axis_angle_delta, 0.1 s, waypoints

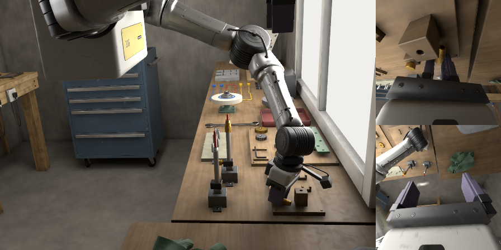R 424 -146 488, 0 0 -100, 0 -100 0, 94. L 440 -35 31, -21 12 -97, -51 -86 0, 18. Camera 327 -931 555, -12 94 -33, 99 10 -7

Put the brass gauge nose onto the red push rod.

right position: 0.0 0.0 0.0
left position: 0.0 0.0 2.0; gripper: 0.9
